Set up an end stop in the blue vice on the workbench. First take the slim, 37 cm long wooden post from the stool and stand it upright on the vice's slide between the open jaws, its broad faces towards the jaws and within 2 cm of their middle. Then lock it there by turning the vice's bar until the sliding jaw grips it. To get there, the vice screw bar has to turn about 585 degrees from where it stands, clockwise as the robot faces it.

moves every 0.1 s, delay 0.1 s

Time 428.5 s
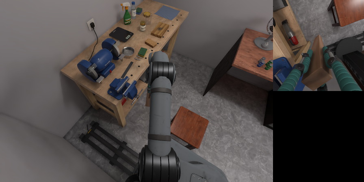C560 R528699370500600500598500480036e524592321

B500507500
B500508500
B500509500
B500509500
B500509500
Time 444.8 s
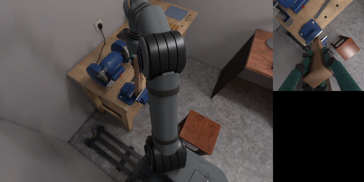C560 R504630362503600504555495584037e516550302

hold
hold
hold
hold
hold
R501495500
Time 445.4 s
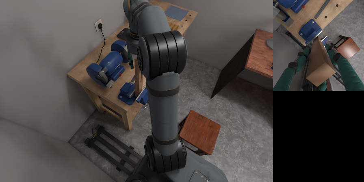C560 R504630362503600504555495584058e516550302

R500489500500500500507
R500479500
R500470500500500500512
R501464500
R502461499499500501503
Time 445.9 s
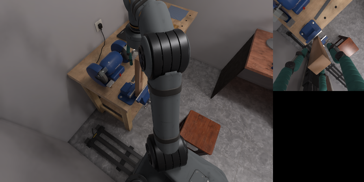C560 R505619362503600505555495584071e517548302

R507465495499499503500
R514472490500499506495
R524481483500498510500
R532491477500497513489
R534502475499497515500
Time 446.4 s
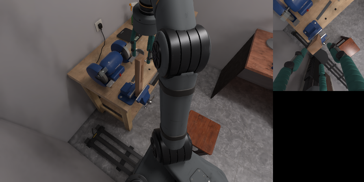C560 R513604357491599505552501585067e529542294

R531511476498497516489
R523523479498498517500
R516533482497500517488
R510540483496501517500
R507544485496502517488
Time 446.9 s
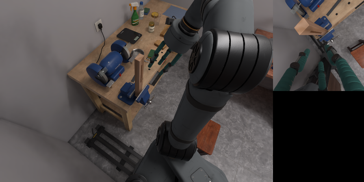C560 R526615345460591502547519586047e541539289

R506545486496502517500
R505545485496502517488
R506545485497502517500e536520531
R506545485497502517487e541528533
R506545486497501517500
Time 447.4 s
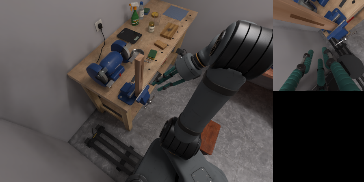C560 R529640337431572498540540582029e560548304

R506544486497502517488
R507544487497503516500
R506543487497503516492
R503541489498505514500
R501539493498508513500
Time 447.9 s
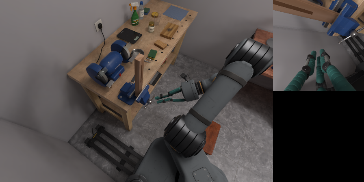C560 R532665330411545498527557578010e589578320

R498536495498511511500
R496533498499513510500
R495532500499514510500
R496532501499515509497
R496532501499515509500
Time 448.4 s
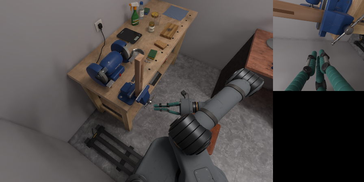C560 R531684329404523518529565570010e606611316

R496532500499515509490e510557474
R496532500498515509500e505556471
R495532500498514509500
R497529501498513508500
R497525501498511507500
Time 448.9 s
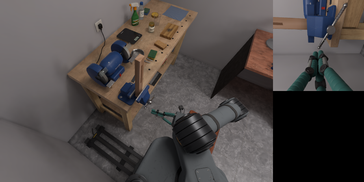C560 R529701329409507541533573561002e609639304

R498518500499508505500
R498511500499505502500
R499505500499502500500
hold
R500500500500500500500
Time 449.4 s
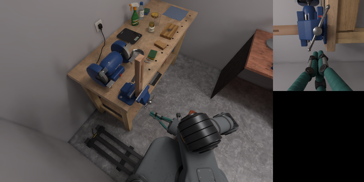C560 R528709329415500553534576555002e607653295

hold
R499500501
R496501505
R492502509
R488502513
R485502515
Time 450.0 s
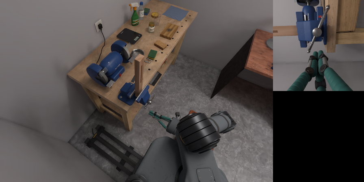C560 R526710332415500553534576555002e602653301

R482502514
R483500512
R488494508
R494489504
R499485503
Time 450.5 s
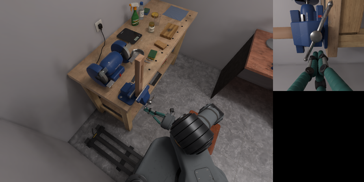C560 R518709338415500553534576555002e594651308

R502481504
R505477508
R508476513
R512478518
R515485523
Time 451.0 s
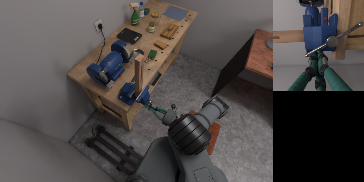C560 R520698343415501553535576554002e596640315

R517491526
R519499528
R519507529
R518514528
R516521524
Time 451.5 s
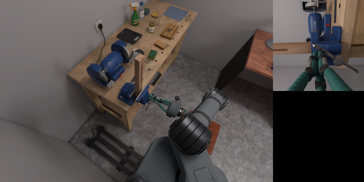C560 R528697356414499552533577555002e594639320

R513526519
R509530513
R505532507
R499533499
R494533492
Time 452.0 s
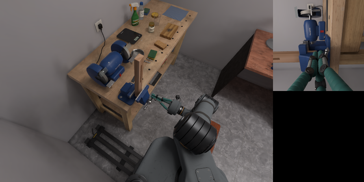C560 R531710362414498552532577556002e589655316

R490529486
R487524482
R484519477
R481513473
R479505471
